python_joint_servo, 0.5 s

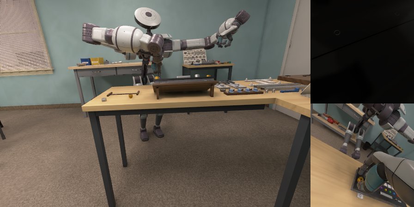R joints 136 38 -108 97 -44 83 76, 639 -91 824, -2 4 -100, -90 44 4, 22, tips 22 37 153, 34 79 154, 9 79 155. L joints 131 86 -75 93 131 -113 -87, 522 570 1019, -1 0 -100, 33 94 0, 4, tips 25 -41 134, 26 -75 135, 9 -54 93. Torso joints 270. Base. Camera 1579 -406 969, -91 28 -31, 31 95 -5
right.servo_j([2.381, 0.658, -1.880, 1.699, -0.774, 1.450, 1.335])
right.gripper.move(0.022)
right.move_thumb(0.022, 0.037, 0.153)
right.move_index(0.034, 0.079, 0.154)
right.move_middle(0.009, 0.079, 0.155)
left.servo_j([2.293, 1.509, -1.310, 1.628, 2.287, -1.974, -1.517])
left.gripper.move(0.004)
left.move_thumb(0.025, -0.041, 0.134)
left.move_index(0.026, -0.075, 0.135)
left.move_middle(0.009, -0.054, 0.093)
torso.move(0.270)
base.move(0.000, 0.000, 0.000)

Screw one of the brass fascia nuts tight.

right.servo_j([2.394, 0.444, -1.885, 1.718, -1.092, 1.908, 0.542])
right.move_index(0.033, 0.079, 0.154)
left.servo_j([2.293, 1.510, -1.309, 1.629, 2.288, -1.974, -1.516])
left.move_thumb(0.025, -0.040, 0.134)
left.move_middle(0.009, -0.055, 0.092)
